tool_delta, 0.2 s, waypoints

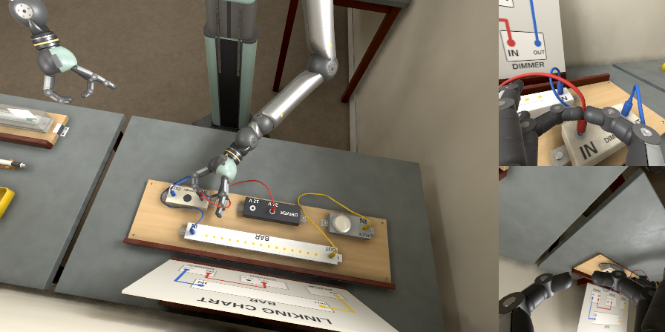R -464 659 540, 24 84 -49, 82 10 57, 22, tips 0 -21 129, 23 103 129, 0 19 131, -23 103 129. L -100 781 291, -60 17 -79, -80 -1 60, 0, tips 0 11 129, 23 -81 144, 0 -6 130, -23 -78 145. Base. Camera 1722, 6 89 46, 100 -6 0

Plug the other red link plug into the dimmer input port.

R500500500500500500501t500500500i500500500m500500500r500500500 L494499501t500488492m500518488r500500500 B500500500
